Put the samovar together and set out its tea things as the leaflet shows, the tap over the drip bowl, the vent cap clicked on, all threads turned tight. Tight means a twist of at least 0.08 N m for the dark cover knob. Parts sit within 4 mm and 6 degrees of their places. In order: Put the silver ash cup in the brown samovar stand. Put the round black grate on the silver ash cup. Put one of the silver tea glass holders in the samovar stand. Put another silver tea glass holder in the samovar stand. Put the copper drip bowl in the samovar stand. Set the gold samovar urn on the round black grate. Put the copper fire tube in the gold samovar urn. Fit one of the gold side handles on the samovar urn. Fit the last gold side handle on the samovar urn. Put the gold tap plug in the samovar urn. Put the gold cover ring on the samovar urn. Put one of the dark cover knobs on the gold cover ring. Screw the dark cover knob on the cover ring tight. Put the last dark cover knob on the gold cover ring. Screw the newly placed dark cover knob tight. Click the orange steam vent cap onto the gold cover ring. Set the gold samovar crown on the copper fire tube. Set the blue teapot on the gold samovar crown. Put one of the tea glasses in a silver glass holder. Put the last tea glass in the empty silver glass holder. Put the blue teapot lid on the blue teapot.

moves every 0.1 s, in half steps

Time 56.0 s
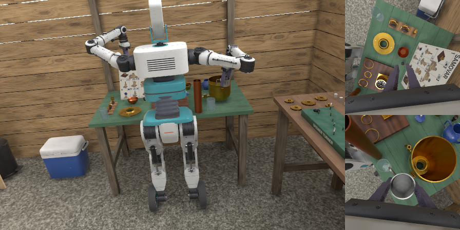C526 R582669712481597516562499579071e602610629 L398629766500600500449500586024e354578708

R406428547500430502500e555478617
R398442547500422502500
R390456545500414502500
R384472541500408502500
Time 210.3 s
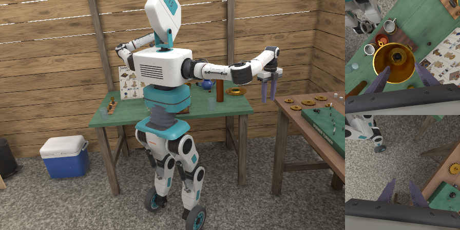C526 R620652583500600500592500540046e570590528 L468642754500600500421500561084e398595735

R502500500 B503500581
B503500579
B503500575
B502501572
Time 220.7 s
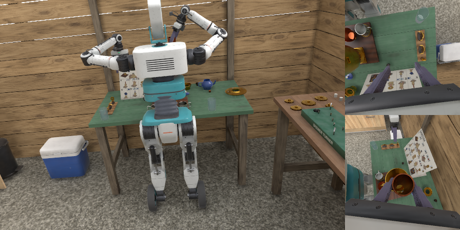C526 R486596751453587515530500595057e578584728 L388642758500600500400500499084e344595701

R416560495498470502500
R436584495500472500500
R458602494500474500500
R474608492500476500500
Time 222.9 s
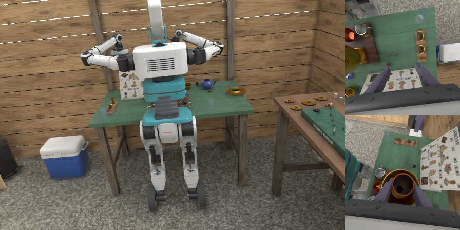C526 R472635749449586500500500600057e573608733 L388642758500600500400500499084e344595701

R500508500
R502508500
R502506500
R500506500
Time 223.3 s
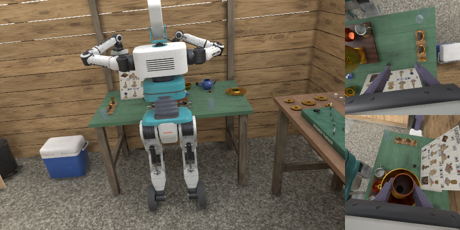C526 R472637749449586500500500600057e573609732 L388642758500600500400500499084e344595701

R500508500
R500508498
R500508498
R500508500
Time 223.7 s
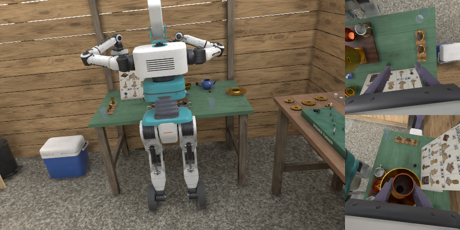C526 R472640749449586500500500600057e573610732 L388642758500600500400500499084e344595701

R500508500
R500508500
R500508500
R500506500
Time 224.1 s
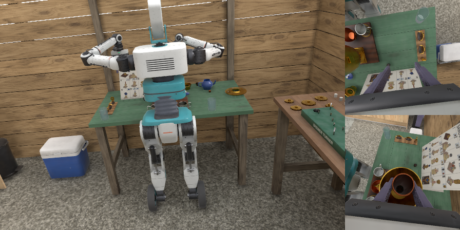C526 R471642749449586500500500600057e574612732 L388642758500600500400500499084e344595701

hold
hold
R500502498500500500519
hold
hold
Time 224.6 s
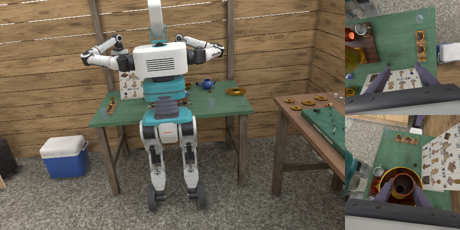C526 R471642749449586500500500600059e574612732 L388642758500600500400500499084e344595701

R500502500
hold
hold
hold
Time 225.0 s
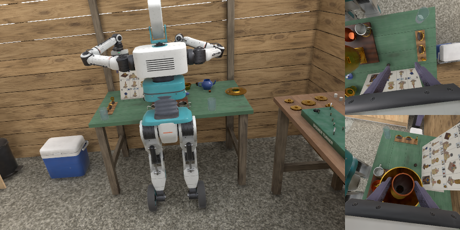C526 R471643749449586500500500600076e574612732 L388642758500600500400500499084e344595701

hold
hold
hold
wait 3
R508488500 L494510498500500500495
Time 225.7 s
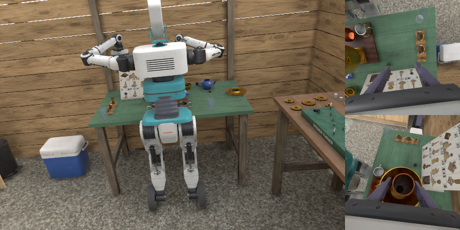C526 R471643749449586500500500600076e574612732 L388642758500600500400500499084e344595701

R516474500 L486522498500500500469
R528452500 L474540496
R538436500 L464560494500500500460
R538434500 L450580493500500502460
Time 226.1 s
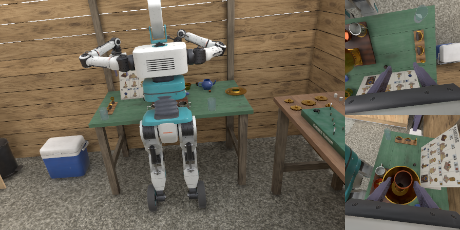C526 R477633749449586500500500600076e577608730 L383651757500600499400500499063e342598696

R536446502 L442592493500500502465
R542470508 L438598493502500502500
R554496517 L438598491
R572520529e548512459 L438598491502500502500
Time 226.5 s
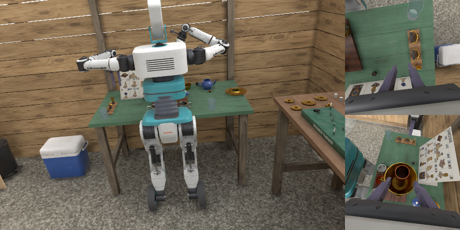C526 R487626751449586500500500600076e582605727 L370672755499600500400499499028e339603687

R590536537e553516447 L438594493e492512476
R602546543 L446582493500500502500e496506484
R604552543500502498500 L454566494e498504492
R606558543496510494500 L470548496
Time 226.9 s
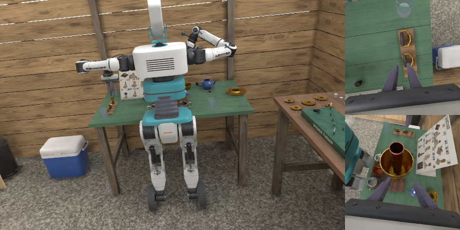C526 R508635760449586500500500600076e594609715 L358690753498600499400498500028e338605684

R608560543490518488500 L482528498
R608562541484530482500 L492512498
R608564541480542476500
R608566541480550472500 L500500500
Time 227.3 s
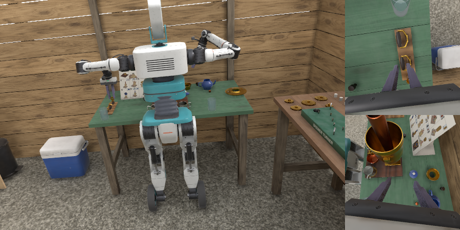C526 R532649769459591500522510597076e598611709 L355694753498600500400498499028e338606683

R610568541482554468500
R610568541484556468500
R608566541486556468500
R608566543490556470500
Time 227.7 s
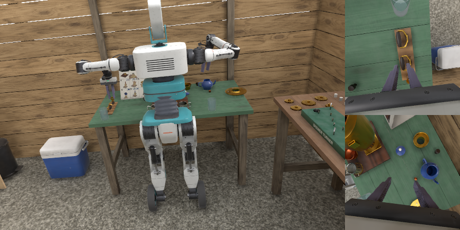C526 R556664778480598499561513578076e597611710 L355694753498600500400498499028e338606683

R604564543496552472500
R592556539498540476500
R578546535500530482500
R552532527502520488500
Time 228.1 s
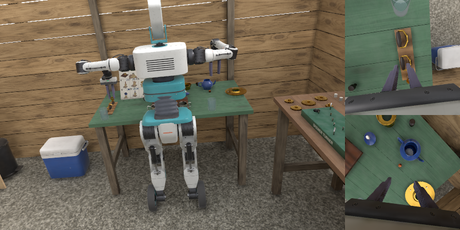C526 R574675785496600499582504556076e594613714 L355694753498600500400498499028e338606683

R530520518502510492500
R512508510
hold
hold
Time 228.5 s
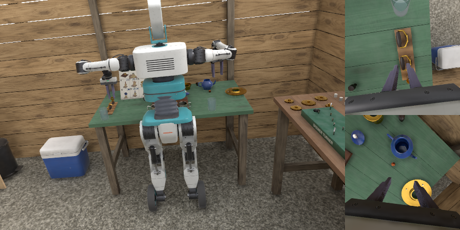C526 R580679789500600500586500551076e593614715 L355694753498600500400498499028e338606683

hold
L500506500
L498516500
L498530500
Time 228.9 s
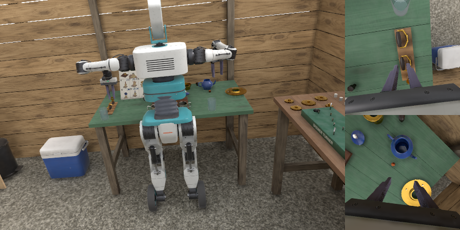C526 R580679789500600500586500551076e593614715 L355695753498600500400498499028e338606684

R500500500 L500542500
L500546500
L498544500
L500532500
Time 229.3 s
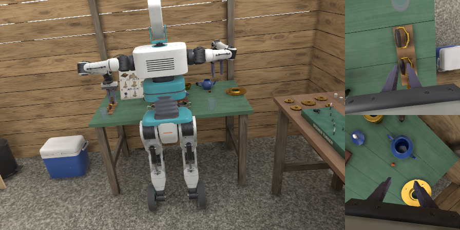C526 R580679789500600500586500551076e593614715 L355705753498600500400498499028e339609686

L498520500
L500510500
hold
hold
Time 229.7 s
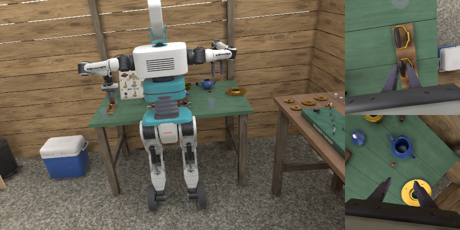C526 R580679789500600500586500551076e593614715 L355708753497600500400497499028e339609687

L500502500500500498473
hold
hold
hold
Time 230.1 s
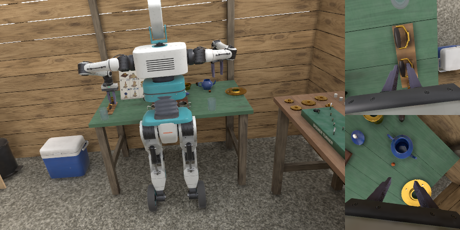C526 R580679789500600500586500551076e593614715 L355707753498600500400498499028e339609687

hold
hold
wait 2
L500488500
L500474500
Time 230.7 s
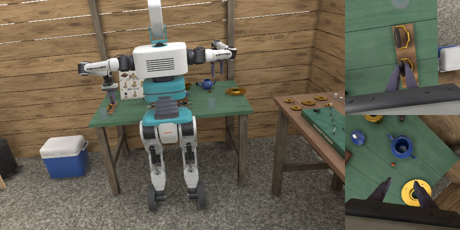C526 R580679789500600500586500551076e593614715 L355707753498600500400498499017e339609686

L502458500500502500500
L506448500500506500500
L526446500500520500500
L548448499500538500500
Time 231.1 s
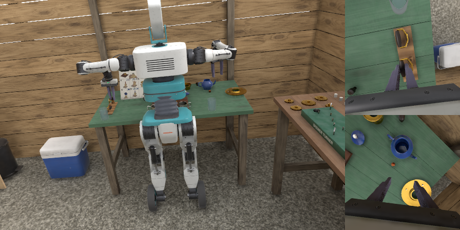C526 R580679789500600500586500551076e593614715 L357697753498600501400498507017e338607684

L572446499500562500500
L590440499498584500500
L596442497498596500500e508490532
L594448497498600498500e510486536
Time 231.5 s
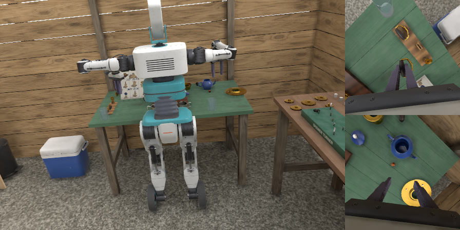C526 R580679789500600500586500551076e593614715 L375684753498600501420498561017e339605688

L588454495498602498500e514492540
L584456495500602500500
L582460493500600500500
L582462493498600500500
